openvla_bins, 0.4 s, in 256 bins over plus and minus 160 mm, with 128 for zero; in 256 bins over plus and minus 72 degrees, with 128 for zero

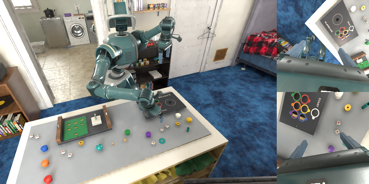R 78 137 844, 20 56 81, 82 36 -45, 110. L 172 -226 995, 2 81 59, -52 51 -69, 110. Base. Camera 1573, -2 -81 -58

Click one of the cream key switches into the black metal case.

172 124 131 115 131 148 255 128 128 128 128 128 128 255 128 128 128
